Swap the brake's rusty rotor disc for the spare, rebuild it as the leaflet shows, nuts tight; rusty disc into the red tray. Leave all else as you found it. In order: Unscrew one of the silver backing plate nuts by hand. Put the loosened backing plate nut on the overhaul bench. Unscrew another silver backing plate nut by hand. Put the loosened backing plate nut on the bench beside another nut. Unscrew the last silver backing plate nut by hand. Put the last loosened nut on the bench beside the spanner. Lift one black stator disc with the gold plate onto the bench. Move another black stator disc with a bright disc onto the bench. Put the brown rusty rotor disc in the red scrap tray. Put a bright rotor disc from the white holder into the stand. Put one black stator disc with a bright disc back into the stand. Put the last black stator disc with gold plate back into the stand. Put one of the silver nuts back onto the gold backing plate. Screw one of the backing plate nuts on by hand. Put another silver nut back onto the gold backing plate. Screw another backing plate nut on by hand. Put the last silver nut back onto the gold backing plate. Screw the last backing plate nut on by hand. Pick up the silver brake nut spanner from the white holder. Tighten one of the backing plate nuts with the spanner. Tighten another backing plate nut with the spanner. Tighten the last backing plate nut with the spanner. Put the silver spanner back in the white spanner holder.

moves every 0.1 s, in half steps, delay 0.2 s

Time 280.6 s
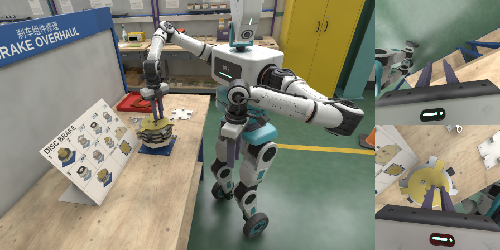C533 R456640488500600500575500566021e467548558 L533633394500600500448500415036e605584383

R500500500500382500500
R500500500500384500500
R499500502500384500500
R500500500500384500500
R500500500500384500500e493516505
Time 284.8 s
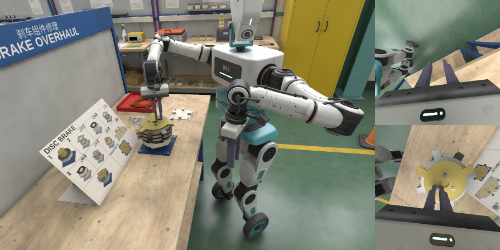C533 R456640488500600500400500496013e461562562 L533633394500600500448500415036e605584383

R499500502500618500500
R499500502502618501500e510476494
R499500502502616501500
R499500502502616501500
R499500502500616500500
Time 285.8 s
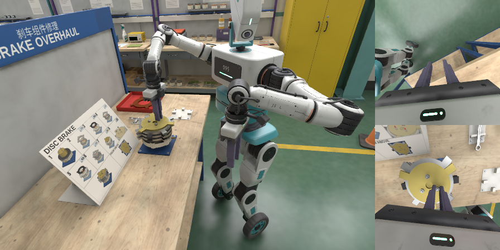C533 R456640488501600500554500584013e466551559 L533632394500600500448500415036e605584383

R500500500500526500500
hold
R500500500500490500500
R500500500500450500500
R500500500500408500500
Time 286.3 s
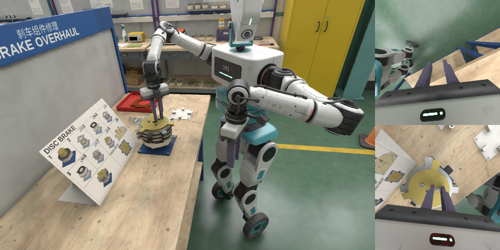C533 R456640488501600500589500545021e467548558 L533633394500600500448500415036e605584383

R500500500500388500500e490520506
R500500500500384500500
R500500500500384500500
R500500500500384500500
R499500502500384500500
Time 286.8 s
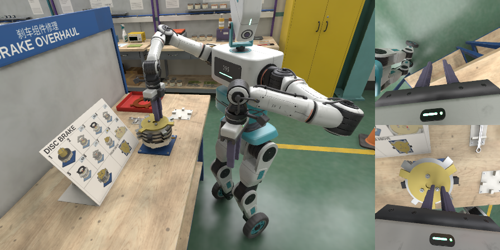C533 R456640488501600500530499595021e465553559 L533633394500600500448500415036e605584383

R500500500500384500500e492518507
R500500500500384500500
R500500500500384500500
R500502500498384499500e494516506
R500502500498384499500
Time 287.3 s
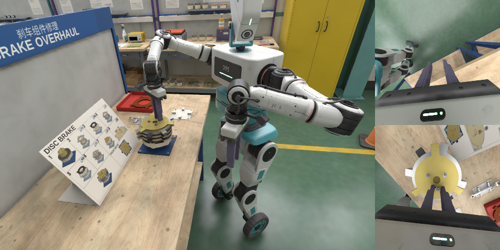C533 R456640488500600501430499571021e462559561 L533632394500600500448500415036e605584383

R501500498500382500500
R500500500500382500500
R500500500500384500500e495512504
R500500500500384500500
R500500500500384500500
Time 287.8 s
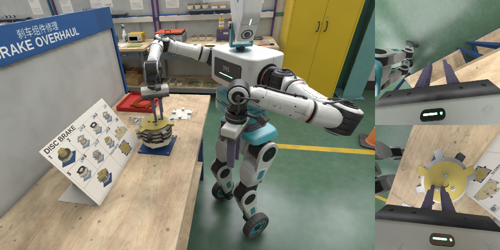C533 R456640488500600500408500460021e460564563 L533632394500600500448500415036e605584383

R500500500500384500500
R500500500500384500500e497510501
R500500500500384500500
R500500500500384500500
R500500500500384500500
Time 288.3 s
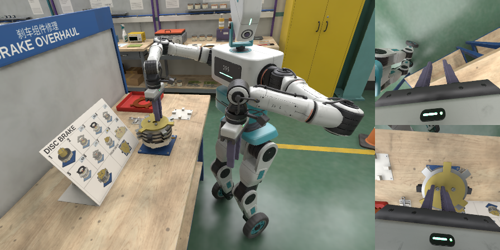C533 R456640488500600499483499402021e459567563 L533633394500600500448500415036e605584383

R500500500500384500500e498508499
R500500500500392500480
R500500500500432500500
R500500500500476500500
hold
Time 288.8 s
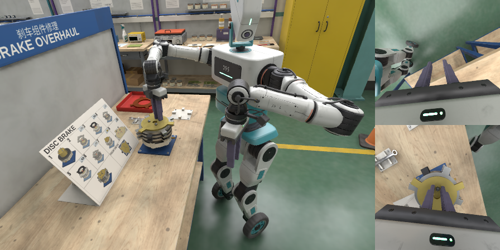C533 R456640488501600499582499442021e458571564 L533633394500600500448500415036e605584383

hold
hold
R497500501502508501500
R497500501502546501500
R497500501500590500500
R497500501499610502500e503484502
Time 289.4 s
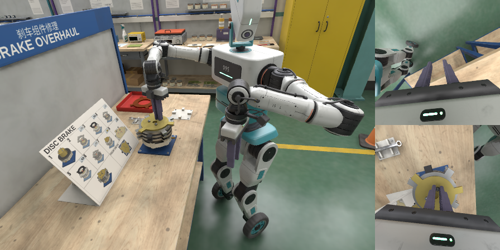C533 R456640488501600499583499444013e458571563 L533632394500600500448500415036e605584383

R497500501502614501500
R497500501502614501500
R497500501500614500500
R497500501499616502500e504482500
R497500501502616501500
